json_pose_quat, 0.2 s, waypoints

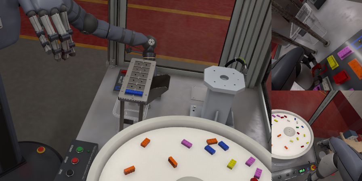R 611 -11 1379, 0 0 -100, 100 0 0, 96, tips 15 -12 123, 21 106 124, 4 106 125, -13 107 122, -28 104 102. L 317 619 756, 14 8 -99, -63 77 -3, 4, tips 17 -33 106, 18 -59 108, 6 -45 63, -10 -43 56, -22 -42 51. Base. Camera 1146 -297 1721, -55 56 -62, 68 73 6
{"right": {"position": [0.611, -0.011, 1.379], "rotation": [0.000, -0.707, -0.707, 0.000], "gripper": 0.096, "thumb": [0.015, -0.012, 0.123], "index": [0.021, 0.106, 0.124], "middle": [0.004, 0.106, 0.125], "ring": [-0.013, 0.107, 0.122], "little": [-0.028, 0.104, 0.102]}, "left": {"position": [0.317, 0.619, 0.756], "rotation": [0.080, -0.335, 0.939, 0.014], "gripper": 0.004, "thumb": [0.017, -0.033, 0.106], "index": [0.018, -0.059, 0.108], "middle": [0.006, -0.045, 0.063], "ring": [-0.010, -0.043, 0.056], "little": [-0.022, -0.042, 0.051]}, "base": [0.000, 0.000, 0.000]}

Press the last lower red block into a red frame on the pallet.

{"left": {"position": [0.317, 0.620, 0.743], "rotation": [0.080, -0.335, 0.939, 0.015], "gripper": 0.000, "thumb": [0.017, -0.041, 0.103], "index": [0.020, -0.049, 0.102], "little": [-0.021, -0.041, 0.052]}}
